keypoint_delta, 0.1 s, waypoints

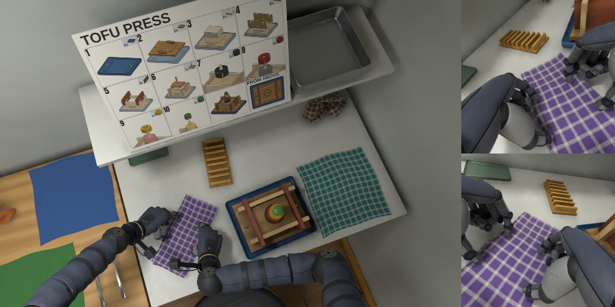R -100 1165 75, -35 93 9, 25 0 97, 36, tips 15 12 124, 15 83 125, 6 44 74, -10 40 66, -21 39 60. L -182 1165 109, 31 93 -17, -48 0 -88, 36, tips 16 -11 124, 16 -81 126, 6 -44 74, -10 -41 65, -21 -39 59. Base. Camera 1180, 1 96 30, 100 -1 0

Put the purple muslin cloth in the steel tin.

R500505502499499492500501501t500499500i500500500m500500500r500500499l500500500 L500505501501499502498500493t500499500i499499499m500500500r500500498l500500498 B500500500
